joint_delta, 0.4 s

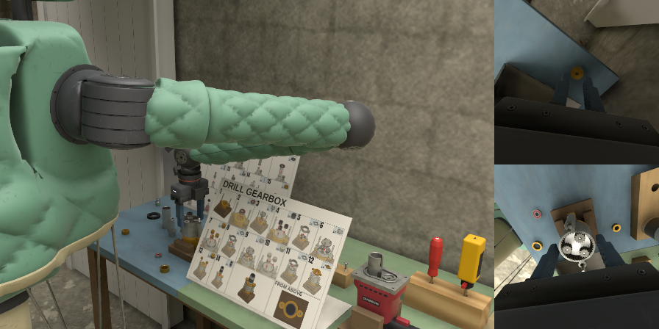R joints 82 32 -111 126 69 -74 18, 523 -22 114, 0 0 -100, 98 -17 0, 65. L joints 69 39 -87 72 -103 75 -39, 912 315 49, 0 0 -100, 96 28 0, 25. Torso joints 746. Base. Camera -545 -954 762, 78 53 -32, 57 -82 1

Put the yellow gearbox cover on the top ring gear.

R522513520514533485499500 B500500500
